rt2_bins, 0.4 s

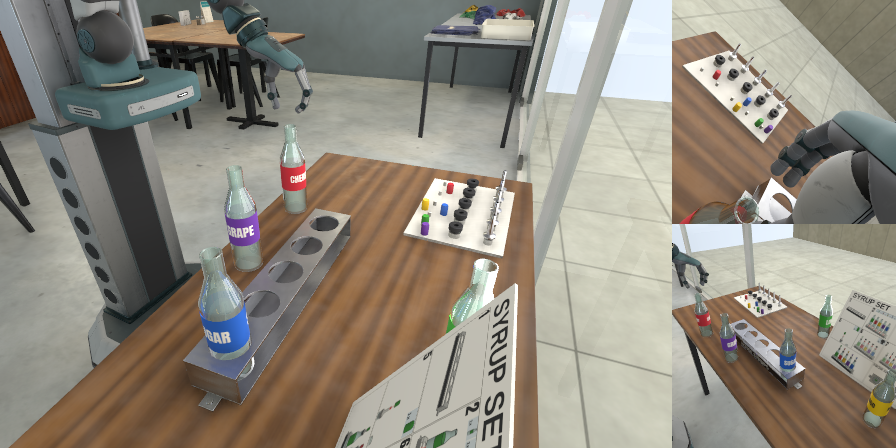R 521 55 259, 0 0 -100, 100 9 0, 43, tips 15 18 124, 24 76 125, 7 75 125. Base. Camera 1012 -665 506, -39 75 -54, 89 46 -1

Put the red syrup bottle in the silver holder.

0 127 128 115 128 128 128 160 128 135 127 128 125 128 128 126 128 128 128 128
